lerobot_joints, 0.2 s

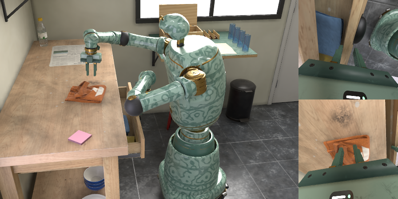R joints 109 29 -76 81 -132 124 110, 603 -150 978, 6 8 -99, -98 20 -5, 30. L joints 94 19 -94 135 106 -123 68, 364 46 820, 26 1 -96, -96 0 -26, 33. Torso joints 202. Base. Camera 551 1522 1737, -15 -86 -49, -99 16 1
{"right_j1.pos": 108.8, "right_j2.pos": 29.0, "right_j3.pos": -76.4, "right_j4.pos": 80.7, "right_j5.pos": -132.4, "right_j6.pos": 124.3, "right_j7.pos": 110.3, "right_grip.pos": 27, "left_j1.pos": 93.7, "left_j2.pos": 18.7, "left_j3.pos": -94.3, "left_j4.pos": 134.7, "left_j5.pos": 106.2, "left_j6.pos": -123.1, "left_j7.pos": 67.8, "left_grip.pos": 30, "t1.pos": 201.9, "forward.pos": 0.0, "left.pos": 0.0, "turn_left.pos": 0.0}

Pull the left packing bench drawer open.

{"right_j1.pos": 108.8, "right_j2.pos": 29.0, "right_j3.pos": -76.4, "right_j4.pos": 80.7, "right_j5.pos": -132.4, "right_j6.pos": 124.3, "right_j7.pos": 110.3, "right_grip.pos": 27, "left_j1.pos": 93.7, "left_j2.pos": 18.7, "left_j3.pos": -94.4, "left_j4.pos": 134.8, "left_j5.pos": 106.3, "left_j6.pos": -123.0, "left_j7.pos": 68.0, "left_grip.pos": 30, "t1.pos": 201.9, "forward.pos": -2.6, "left.pos": 0.0, "turn_left.pos": 0.0}
